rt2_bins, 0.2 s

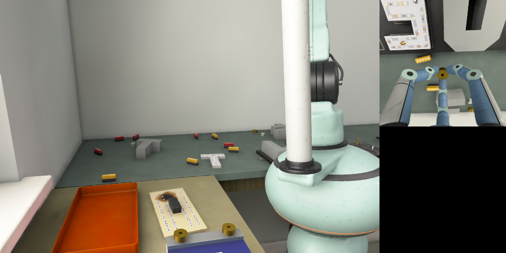R 117 -363 73, 1 0 -100, 91 42 0, 19, tips 0 -17 146, 15 8 146, -16 9 146. Base. Camera -327 775 381, 70 -67 -25, -70 -72 0

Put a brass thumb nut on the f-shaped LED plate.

0 97 116 131 127 129 181 249 128 130 127 125 126 126 130 126 126 128 128 128
